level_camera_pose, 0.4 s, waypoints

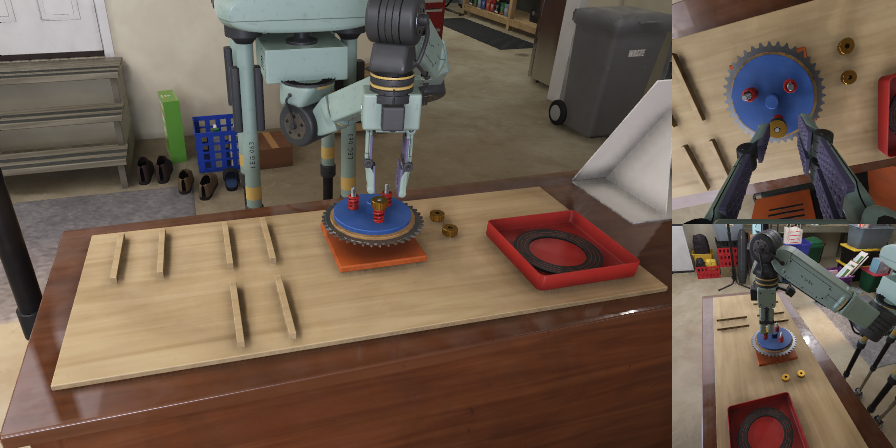R 82 374 788, 0 100 0, 100 0 1, 34. Base. Camera 520, 0 50 87, 100 -1 0
R521594447500600500600500501034 B500500500

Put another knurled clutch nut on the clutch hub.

R534594454500600500567500575034
